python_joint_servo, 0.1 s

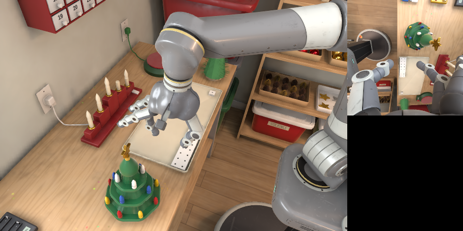R joints -44 5 -18 92 -29 95 -3, 491 217 368, 7 0 -100, 100 2 7, 60, tips 0 -43 176, 30 124 157, 0 41 178, -30 125 157. Torso joints 743. Camera 322 626 896, 26 -65 -72, -92 -40 3
arm.servo_j([-0.776, 0.080, -0.313, 1.613, -0.505, 1.658, -0.054])
arm.gripper.move(0.060)
arm.move_thumb(0.000, -0.043, 0.176)
arm.move_index(0.030, 0.124, 0.157)
arm.move_middle(0.000, 0.041, 0.178)
arm.move_ring(-0.030, 0.125, 0.157)
torso.move(0.743)

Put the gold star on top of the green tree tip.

finish()
